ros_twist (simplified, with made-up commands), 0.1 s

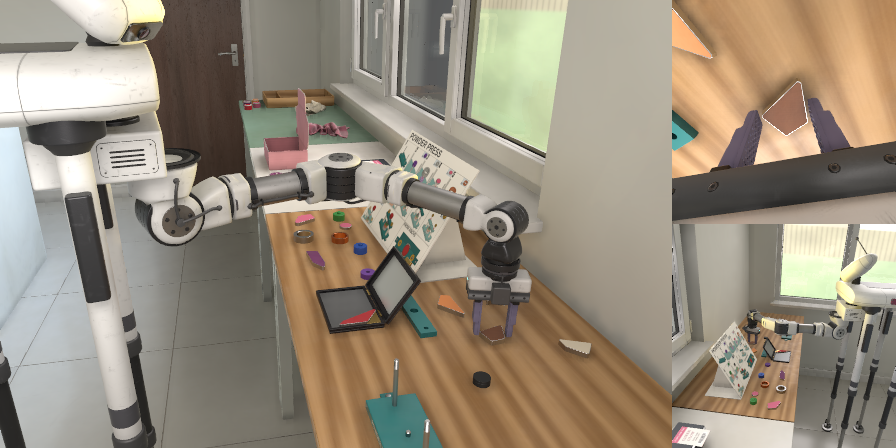R 804 -251 21, 0 -1 -100, 89 -45 0, 50. Base. Camera 205 -1015 617, 31 87 -38, 94 -34 0

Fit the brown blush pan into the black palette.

twist: {linear: {x: 0.000, y: 0.000, z: 0.000}, angular: {x: 0.00, y: 0.00, z: 0.00}}
gripper: {position: 0.041}
cmd_vel: {linear: {x: 0.000, y: 0.000}, angular: {z: 0.00}}
